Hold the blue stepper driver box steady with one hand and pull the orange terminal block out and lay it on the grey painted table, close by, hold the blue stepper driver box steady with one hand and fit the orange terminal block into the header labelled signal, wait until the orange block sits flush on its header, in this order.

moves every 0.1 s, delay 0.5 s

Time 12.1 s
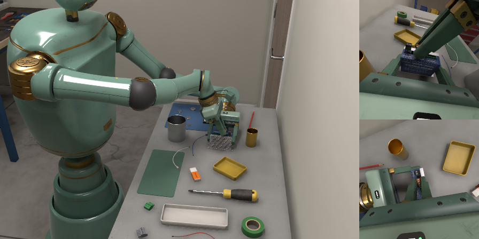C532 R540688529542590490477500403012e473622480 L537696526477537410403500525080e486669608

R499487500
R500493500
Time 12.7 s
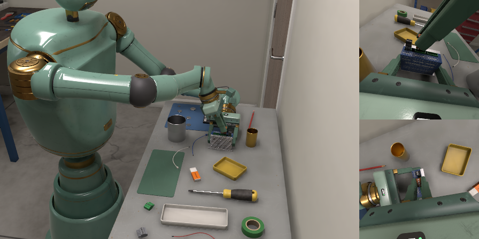C532 R541683529542590490477500403012e473618479 L538698526477537410403500525080e486669608

hold
hold
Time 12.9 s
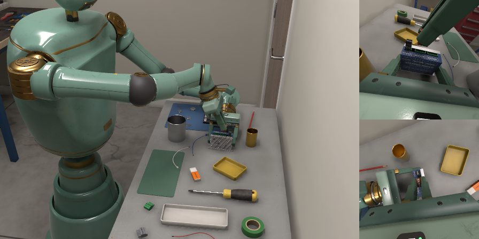C532 R541682529541590490477500403012e473618479 L538698526477537410403500525080e486669608

R500501501
hold
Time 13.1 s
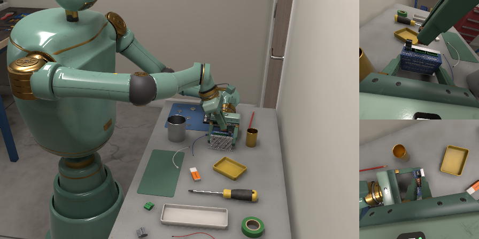C532 R541682529541590490477500403012e473618479 L538698526477537410403500524080e486669608

R500500500
hold
R499500498
R492500492
R485500485
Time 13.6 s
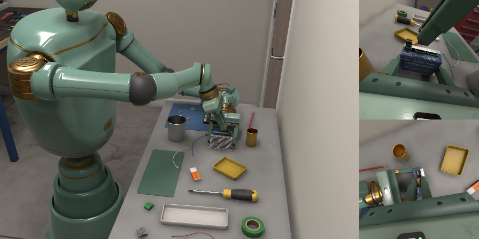C532 R540682529541590490477500403012e473618479 L538698526477537410403500524080e486669608

R478502476
R475507473
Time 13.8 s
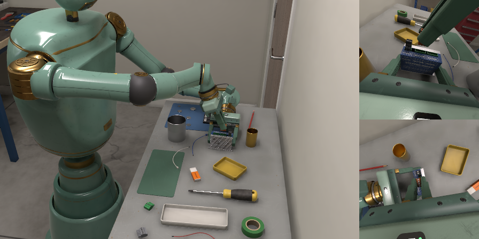C532 R540682529541590490477500403012e473618479 L538698526477537410403500524080e486669608

R479520478
R488533487
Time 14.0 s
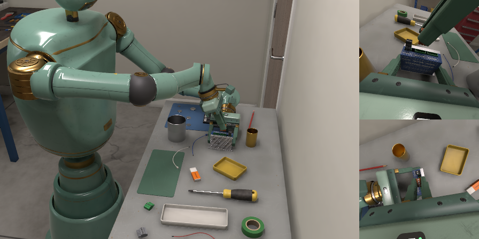C532 R539682528542590490477500403012e473618477 L538698526477537410403500524080e486669608

R495535494
R499530497
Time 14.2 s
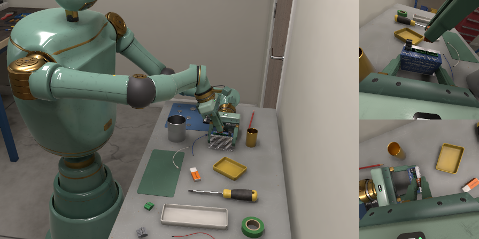C532 R533683522542590490477500403012e472617470 L538698526477537410403500524080e486669608

R500522499
R500516500
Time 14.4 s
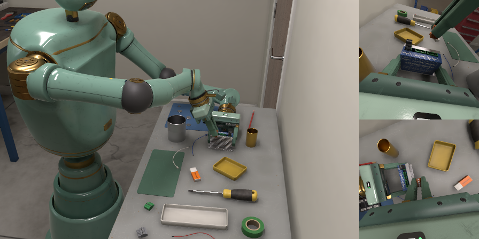C532 R529688518541590490477500403012e470618464 L538698526477537410403500524080e486669608

R500510500
R500507501
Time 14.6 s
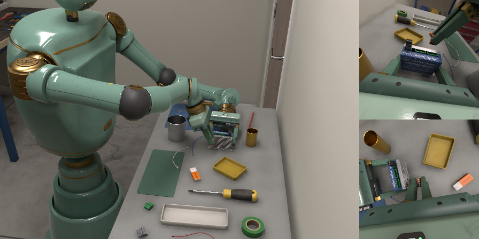C532 R529693517541591490477500403012e470622463 L538698526477537410403500524080e486669608

hold
hold
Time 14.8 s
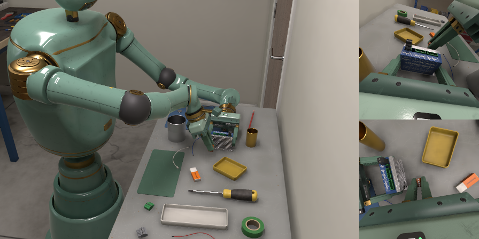C532 R529699516541591490477500403012e469626464 L538698526477537410403500524080e486669608

R501500500
hold
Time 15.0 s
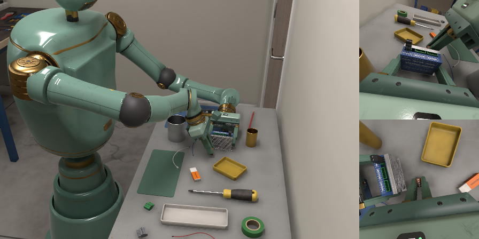C532 R528701517541591490477500403012e469627464 L538698526477537410403500524080e486669608

hold
R500500500
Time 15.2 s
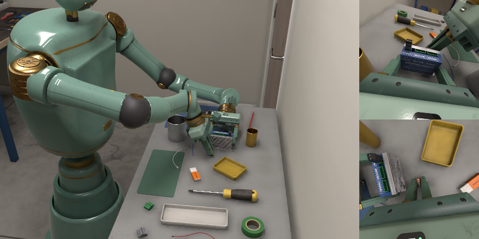C532 R529701517541590490477500403012e469627464 L538698526477537410403500524080e486669608

R500500500500500500516
hold
hold
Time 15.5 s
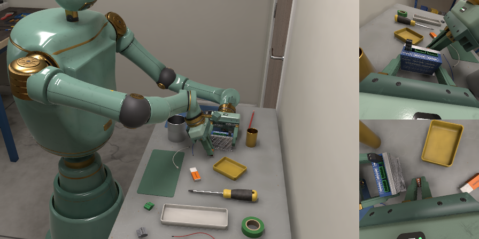C532 R529701517541591490477500403012e469627464 L538698526477537410403500524080e486669608

hold
hold
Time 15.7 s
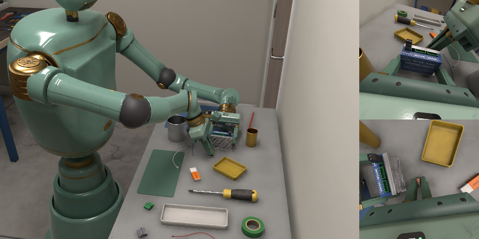C532 R529701517541591490477500403012e469627464 L538698526477537410403500524080e486669608

R500495500
R500488500
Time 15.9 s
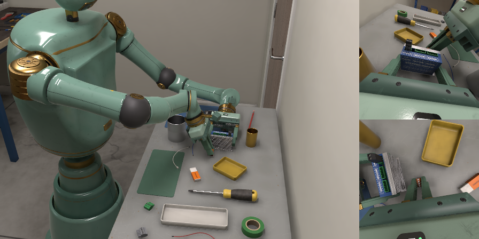C532 R529701517541591490477500403028e469627464 L538698526478537410403500524080e486669608

R500481500
R500479501
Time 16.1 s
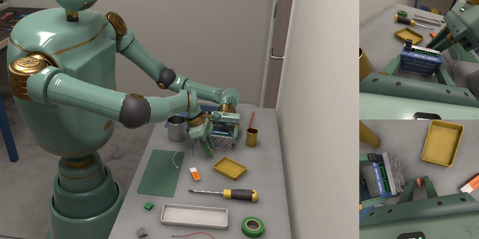C532 R529701517541591490477500403028e469627464 L538698526478537410403500524080e486669608

R501481500
R500488500
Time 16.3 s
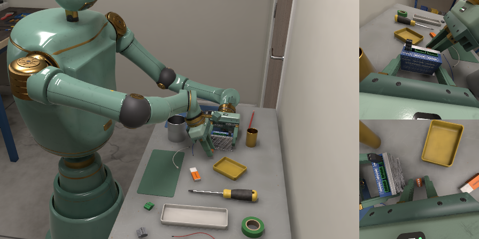C532 R529700517541591490477500403028e469627464 L538698526478537410403500524080e486669608

R500493500
hold
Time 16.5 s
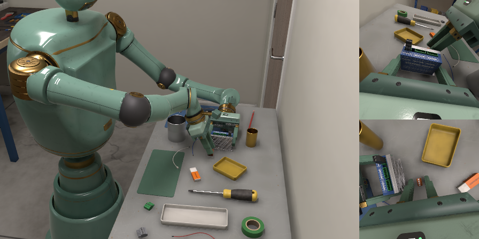C532 R528697517541591490477500403028e469625463 L538698526478537410403500524080e486669608

hold
hold
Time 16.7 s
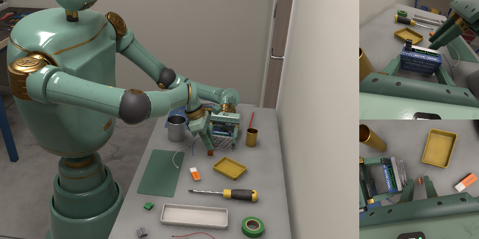C532 R528692517541591490477500403028e470622463 L538698526478537410403500524080e486669608

R501507500
R501514500500500500492
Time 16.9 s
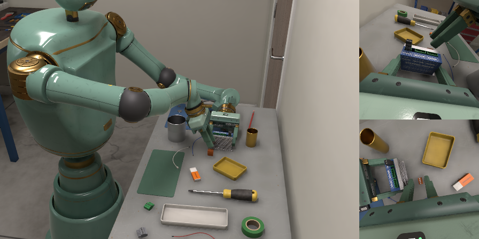C532 R528691517541590490477500403028e470621462 L538698526478537410403500524080e486669608

R500519499
R500520499
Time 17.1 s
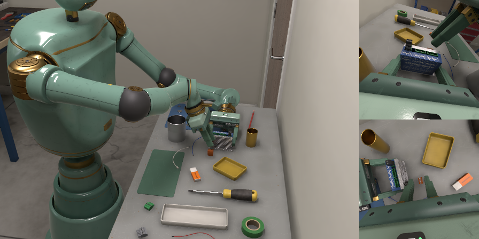C532 R528690517541591490477500403028e470621462 L538698526478537410403500524080e486669608

R500517500
R501513500
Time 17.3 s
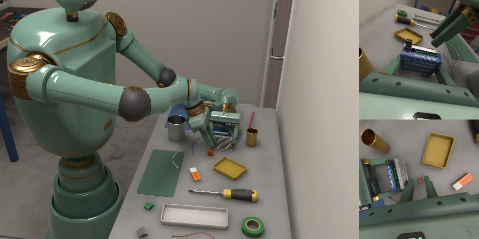C532 R528691517541591490477500403028e470621463 L538698526478537410403500524080e486669608

R501507500
R500503500
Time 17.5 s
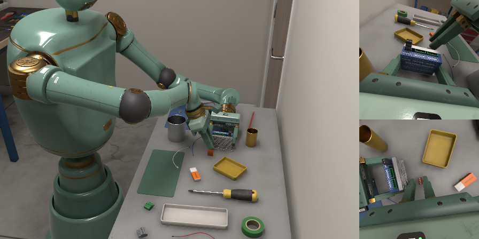C532 R528696517541591490477500403020e470624463 L538698526478537410403500524080e486669608

R500501500
hold
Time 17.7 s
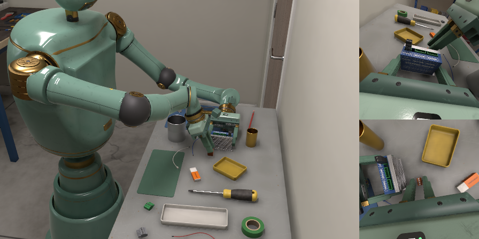C532 R528700517541591490477500403020e469626464 L538698526478537410403500524080e486669608

R501500500500500500480
hold
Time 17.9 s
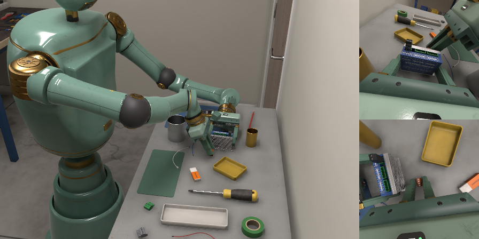C532 R528701517541591490477500403020e469628464 L538698526478537410403500524080e486669608

hold
hold
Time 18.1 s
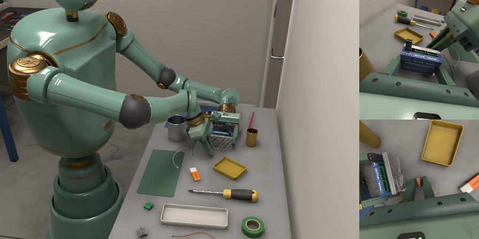C532 R528701517541591490477500403020e469628464 L538698526478537410403500524080e486669608

hold
hold
R500491500
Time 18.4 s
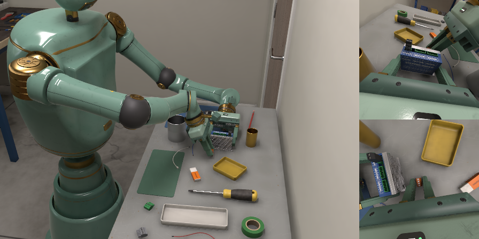C532 R528701517541590490477500403012e469628464 L538698526478537410403500524080e486669608

R500481500
R500471500
R501466501
R503465507
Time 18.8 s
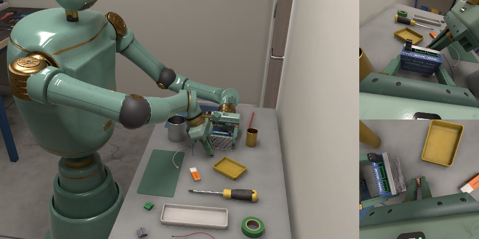C532 R529701517541590490477500403012e469628464 L538698526478537410403500524080e486669608

R506470514
R511482523
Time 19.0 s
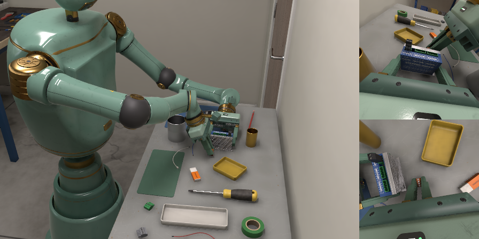C532 R528697517542590490477500403012e469625463 L538698526478537410403500524080e486669608

R514493529
R512502527
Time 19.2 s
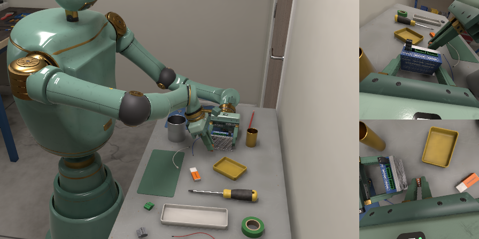C532 R528690517542590490477500403012e470621462 L538698526478537410403500524080e486669608

R509507519
R505509509
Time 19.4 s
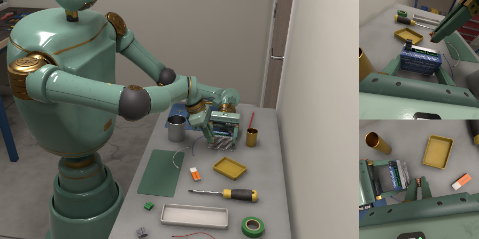C532 R529685518542590490477500403012e471617464 L538698526478537410403500524080e486669608

R502508503
R501505500
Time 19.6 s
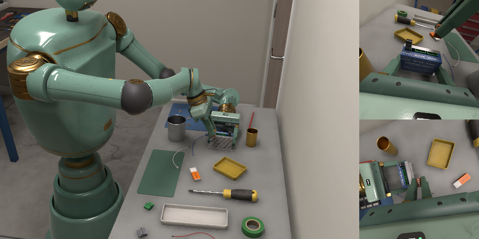C532 R531682524541591490477500403012e472617471 L538698526478537410403500524080e486669608

hold
R500501500
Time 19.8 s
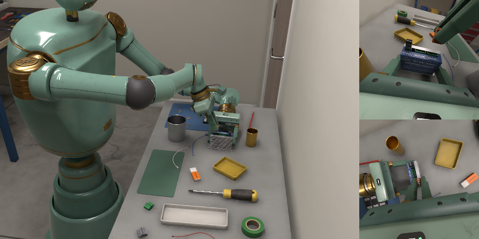C532 R534682529541591490477499403012e473619476 L538698526478537410403500524080e486669608

hold
hold
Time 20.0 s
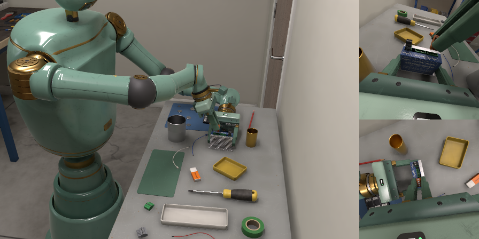C532 R534685531541590490477500403012e473620477 L538698526478537410403500524080e486669608

hold
R500501500
